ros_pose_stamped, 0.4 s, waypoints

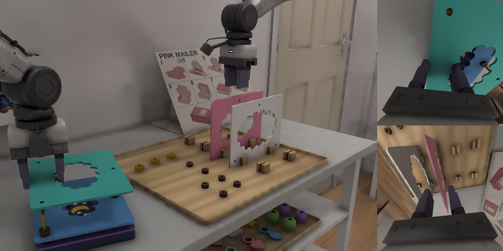R -24 -233 211, -1 3 -100, 96 -27 -2, 34. L 83 314 103, 0 0 -100, -52 -85 0, 48. Base. Camera -508 675 400, 55 -78 -29, -81 -58 0
right_pose: {position: {x: -0.0241, y: -0.2331, z: 0.2106}, orientation: {x: -0.796, y: -0.605, z: -0.004, w: 0.017}}
right_gripper: {position: 0.0338}
left_pose: {position: {x: 0.0830, y: 0.3135, z: 0.1030}, orientation: {x: -0.962, y: 0.272, z: 0.000, w: 0.001}}
left_gripper: {position: 0.0481}
base: {forward: 0.0000, left: 0.0000, turn_left: 0.000}

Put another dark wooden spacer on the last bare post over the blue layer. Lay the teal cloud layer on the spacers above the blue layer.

right_pose: {position: {x: -0.0290, y: -0.2432, z: 0.2021}, orientation: {x: -0.777, y: -0.629, z: -0.002, w: -0.001}}
left_pose: {position: {x: 0.0832, y: 0.3135, z: 0.1035}, orientation: {x: -0.962, y: 0.272, z: 0.000, w: 0.000}}
left_gripper: {position: 0.0382}
base: {forward: 0.0000, left: -0.0001, turn_left: 0.000}
